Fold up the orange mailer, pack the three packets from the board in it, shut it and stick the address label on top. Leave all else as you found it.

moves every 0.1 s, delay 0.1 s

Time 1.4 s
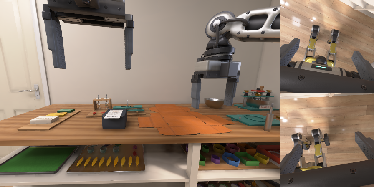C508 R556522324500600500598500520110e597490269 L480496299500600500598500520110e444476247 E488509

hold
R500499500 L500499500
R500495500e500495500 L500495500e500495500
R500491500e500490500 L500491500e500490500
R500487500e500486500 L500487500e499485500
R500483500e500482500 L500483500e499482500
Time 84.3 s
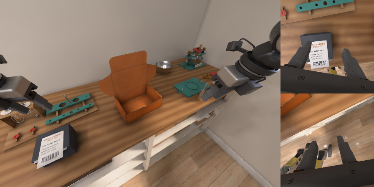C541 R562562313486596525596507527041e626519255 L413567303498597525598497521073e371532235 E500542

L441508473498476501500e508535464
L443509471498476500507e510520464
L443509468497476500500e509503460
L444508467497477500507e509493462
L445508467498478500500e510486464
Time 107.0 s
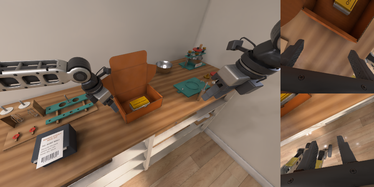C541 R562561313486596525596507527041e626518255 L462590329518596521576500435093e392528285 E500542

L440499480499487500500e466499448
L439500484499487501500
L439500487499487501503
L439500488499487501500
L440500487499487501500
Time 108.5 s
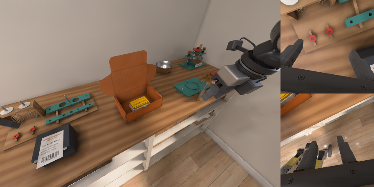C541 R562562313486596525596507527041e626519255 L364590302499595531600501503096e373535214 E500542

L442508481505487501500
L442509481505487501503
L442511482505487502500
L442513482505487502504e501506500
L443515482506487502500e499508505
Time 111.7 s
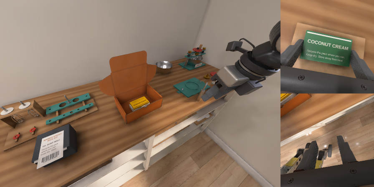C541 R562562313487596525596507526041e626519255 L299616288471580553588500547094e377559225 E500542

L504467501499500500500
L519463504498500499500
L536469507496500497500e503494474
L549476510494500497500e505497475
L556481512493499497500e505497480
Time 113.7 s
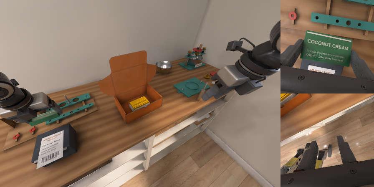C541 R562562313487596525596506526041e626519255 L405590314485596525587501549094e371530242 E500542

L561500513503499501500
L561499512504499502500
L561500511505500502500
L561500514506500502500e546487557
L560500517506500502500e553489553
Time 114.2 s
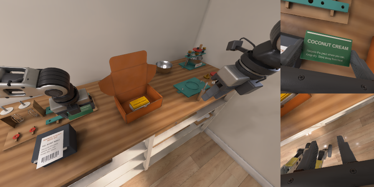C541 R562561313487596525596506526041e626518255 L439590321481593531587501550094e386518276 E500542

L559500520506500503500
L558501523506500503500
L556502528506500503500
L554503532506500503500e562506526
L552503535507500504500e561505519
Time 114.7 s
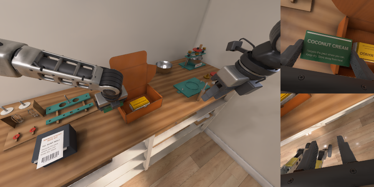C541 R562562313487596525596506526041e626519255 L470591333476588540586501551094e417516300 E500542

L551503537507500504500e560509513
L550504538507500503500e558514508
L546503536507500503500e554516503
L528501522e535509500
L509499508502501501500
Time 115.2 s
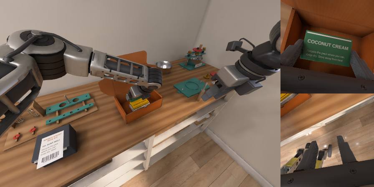C541 R562562313487596525596506526041e626519255 L498594352469581550585501552094e450523306 E500542

hold
hold
hold
hold
L498513501
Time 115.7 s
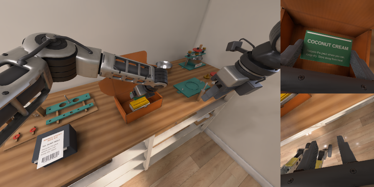C541 R562562313487596525596507526041e626519255 L501594354469580551586500551094e453523306 E500542

L498525501
L498530501
L499528501
L499521500
L500512499
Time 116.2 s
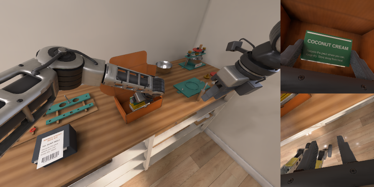C541 R562562313487596525596507526041e626519255 L500605354469580551586500551094e455531306 E500542

L500506500500500499500
L500503500500500499516
hold
L500501500
hold
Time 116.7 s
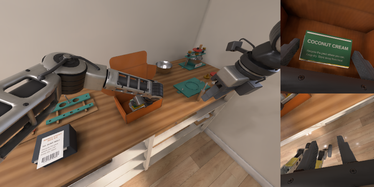C541 R562562313487596525596507526041e626519255 L500609354470580552586500551110e455533306 E500542

hold
hold
L502475495e498480500
L502451490500501500490
L492448481497507499500
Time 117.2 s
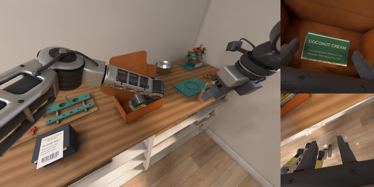C541 R562562313487596525596507526041e626519255 L500602353470580552586500551107e454530306 E500542

L478458473494513499487
L468465468493517498500
L464470465492519498488e437471484
L461473464491519498500
L459475466491519498487
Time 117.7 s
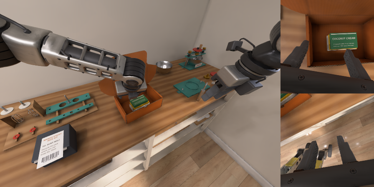C541 R562562313486596525596507527041e626519255 L486581337486586549597501525074e429512303 E500542

L457476469491519497500
L454477471491519498487
L451478473491519498500
L450479475491518498487
L450480476492518498500
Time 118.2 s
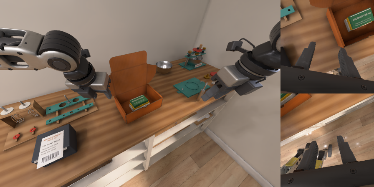C541 R562562313486596525596507527041e626519255 L461568321506593536599498490036e393510281 E500542

L454481478492517498500e465517448
L471488486495511499500e481509467
L490496495
L499501500
L500501501499500500500
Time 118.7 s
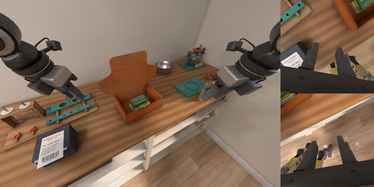C541 R562562313486596525596507526041e626519255 L446562314514595526595494471035e378516260 E500542

hold
hold
L500500500
B500500495
B500500487
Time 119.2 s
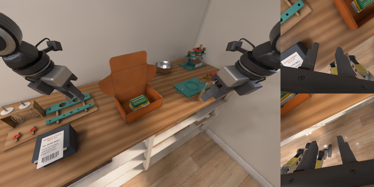C541 R562562313487596525596507526041e626519255 L446562314514596525595493471035e378516260 E500542

B500500478
B500500470
R501500500 L501500500 B500500462
B500500454
B500500447
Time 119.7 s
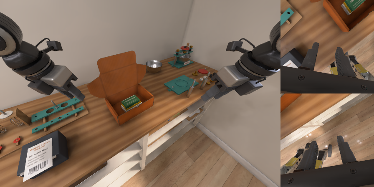C541 R562562313487596525596506527041e625519257 L446562314514596525595493471035e377516258 E500542

R501500499 B500500440
B500500434
B500500429
L501500501 B500500426
B500500422
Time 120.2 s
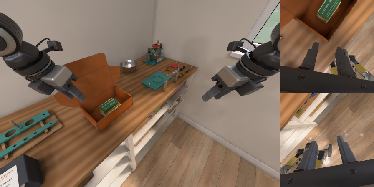C541 R562562313486596525596507526041e625519258 L446562314514596525595493471035e377516257 E500542

B500500420
B500500419
B500500419
B500500419
B500500421
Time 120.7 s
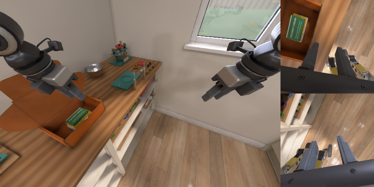C541 R562562313486596525596507527041e625519258 L446562314514596525595493471035e377516257 E500542

B500500424
B500500428
B500500433
B500500438
B500500444
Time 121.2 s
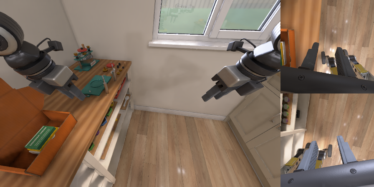C541 R562562313486596525596507527041e625519258 L446562314514596525595493471035e377516258 E500542

L499500499 B500500451
B500500459
R499500500 B500500467
B500500475
R499500501 B500500484
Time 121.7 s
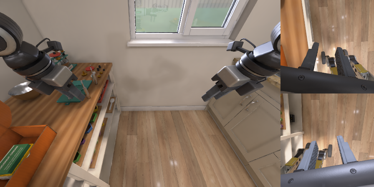C541 R562562313486596525596507526041e626519256 L446562314514596525595493471035e378516260 E500542

L499500500 B500500493
B505500498
B515500500
B528500500
B540500500
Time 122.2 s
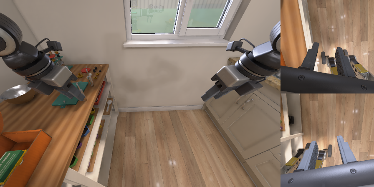C541 R562562313487596526596506526041e626519254 L446562314514596526595494471035e378516260 E500542

B550500500
B557500500
B562500500
B564500500
L500500500 B562500500
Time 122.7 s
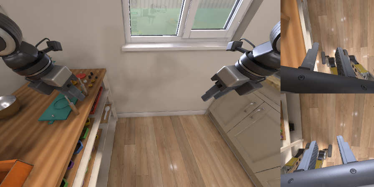C541 R562562313487596525596507526041e626519251 L446562314514596525595493471035e378516257 E500542

B558500500
B552500500
B543500500
B532500500
B520500500
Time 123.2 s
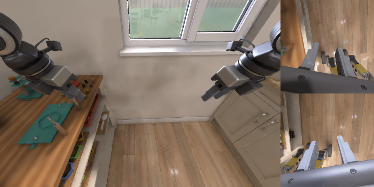C542 R562562313487596525596507526041e626519253 L446562314514596525595493471035e378516258 E500542

hold
B501500503
B499500509
B500500515
B500500521
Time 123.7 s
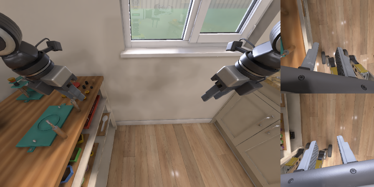C541 R562562313486596525596507527041e626519255 L446562314514596525595493471035e378516261 E500542

R499500500 B500500527
R499500500 B500500533
L499500500 B501500539
B501500545
B500500550
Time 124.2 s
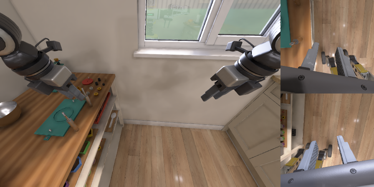C541 R562562313487596525596507526041e626519253 L446562314514596525595493471035e379516262 E500542

B500500554
L500500499 B500500558
B500500563
B500500567
R499499500 B500500571
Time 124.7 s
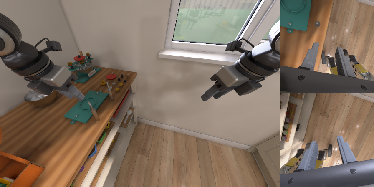C541 R562562313487596525596507526041e627519252 L446562314514596525595493471035e379516263 E500542

B500500574
L499500500500499500500 B500500577
B500500579
B500500581
B500500583
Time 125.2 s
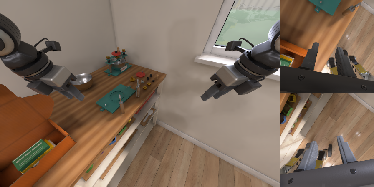C541 R562562313487596525596507526041e627518252 L445562314514596526596493472035e379516264 E500542

B500500584
B500500585
B500500585
B500500584
B500500583
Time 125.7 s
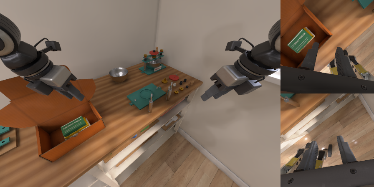C541 R562562313487596525596507526041e627518251 L445562314514596526596493472035e379516264 E500542

B500500582
B500500581
B500500579
B500500576
B500500573
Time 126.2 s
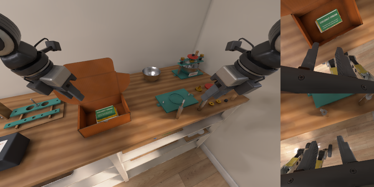C541 R562562313487596525596507526041e627518252 L445562314514596526596493472035e379516264 E500542

B500500569
B500500566
B500500562
B500500558
L501500500 B500500552
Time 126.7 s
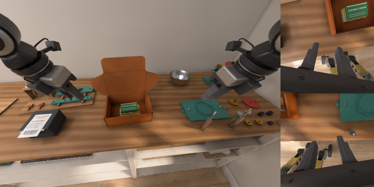C541 R562562313487596525596506526041e627518253 L445562314514596526596493472035e379516263 E500542

B500500547
B500500542
B500500537
R501500500 B500500531
B500500525
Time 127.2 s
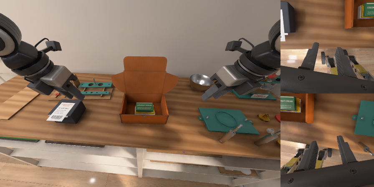C541 R562562313487596525596506526041e626518254 L446562314514596526596493472035e378516262 E500542

L501500500500501500500 B500500519
B500500513
R501500499 B500500507
hold
R500500500
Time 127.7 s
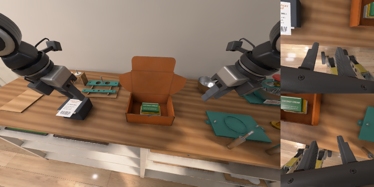C541 R562562313487596525596506526041e626519255 L446562314515596526595493471035e378516260 E500542

hold
hold
hold
R501500511501490500500 L506503514502511497500
R502499523502481500497 L511506528504522493500
R501499528502477500500 L513507534505526492500
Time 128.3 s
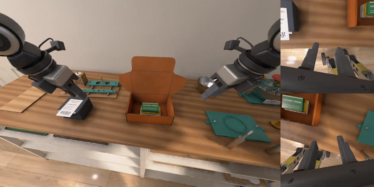C541 R562562316484596525593506536038e626519256 L448563318521595525591491460035e378517261 E500542

R501499527502477500500 L513506534506526492500
R502499526502477500500 L513506533506526492500
R502499526502477500500 L513507533506526492500
R502499527502477500500 L513507534506526492500
R502499527502477500500e489496519 L513506533506526492500e518507528
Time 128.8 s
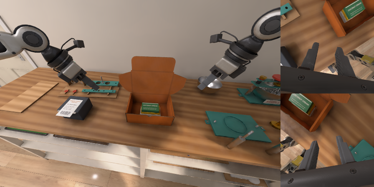C541 R563561331474595518569505572038e622518264 L455566336546587518560485421035e382521270 E500542

R501500528502478501500e488496520 L514506533506526492500e522509530
R500501528503478502500 L513506534507526491500e525514532
R500503529503477503500 L513507535508525489500e528518531
R499504530504478503500 L513506534509523488500e532520531
R498505529504480504500 L511505532509519487500e534520528
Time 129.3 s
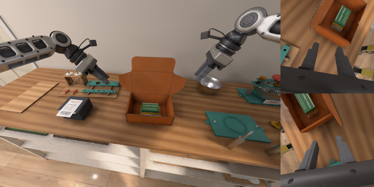C541 R564562346465593509533503594038e615518275 L462570355565576500513489402035e395528287 E500542

R498505526503481505500 L510505531509517487500e540516527
R498503520503486504500 L507504523508512490500
L504501511504505495500
R500500501
hold
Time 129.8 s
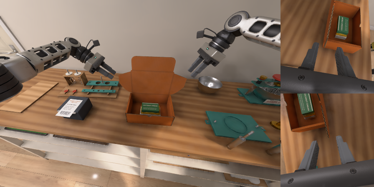C541 R563564356458590504510500600038e607521285 L467572365577564492490500401035e412535299 E500542

hold
L499501501
hold
hold
L499501500
hold
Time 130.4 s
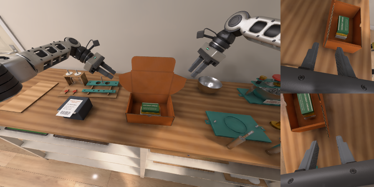C541 R563563356458591504510500599038e607521285 L466572366576564493490500400035e412535299 E500542

hold
hold
R492517501500499500500 L507505500
R485533503 L515512500
R483537503 L522518499
R485532502 L524519498
